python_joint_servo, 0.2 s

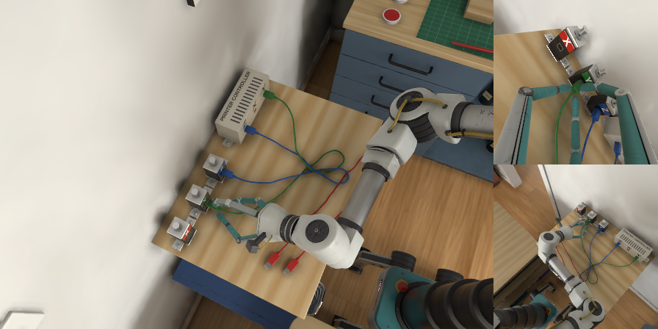R joints 51 19 -87 102 -8 -85 149, 670 39 39, 86 -4 -52, 22 -88 43, 22, tips 0 -17 199, 15 9 199, -15 8 199. Torso joints 396. Camera 453 226 931, 21 -33 -92, -92 -39 -7
arm.servo_j([0.896, 0.325, -1.518, 1.774, -0.138, -1.483, 2.609])
arm.gripper.move(0.022)
arm.move_thumb(0.000, -0.017, 0.199)
arm.move_index(0.015, 0.009, 0.199)
arm.move_middle(-0.015, 0.008, 0.199)
torso.move(0.396)

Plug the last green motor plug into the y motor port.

arm.servo_j([0.896, 0.321, -1.519, 1.768, -0.139, -1.481, 2.609])
arm.gripper.move(0.012)
arm.move_thumb(0.000, -0.013, 0.199)
arm.move_index(0.012, 0.007, 0.199)
arm.move_middle(-0.012, 0.006, 0.199)
